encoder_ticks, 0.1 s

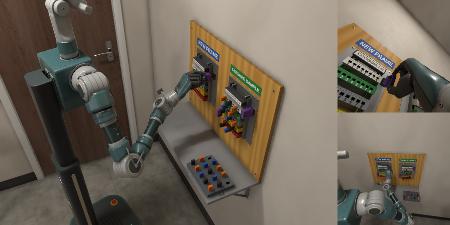R joints -4 35 -11 124 -84 -41 100, 542 -257 1233, 97 -24 -8, 8 -2 100, 20, tips 15 23 124, 15 70 126, 7 45 63, -10 43 56, -22 42 51. Torso joints 845. Base. Camera -281 -1131 1974, 46 64 -62, 80 -60 -3
2007,2448,1918,3454,1093,1586,3190,20,15,23,124,15,70,126,7,45,63,-10,43,56,-22,42,51,845,0,0,2048

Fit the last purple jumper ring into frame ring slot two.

2009,2454,1915,3436,1052,1588,3246,5,16,41,120,17,53,121,7,45,63,-10,43,56,-22,42,50,845,0,0,2048
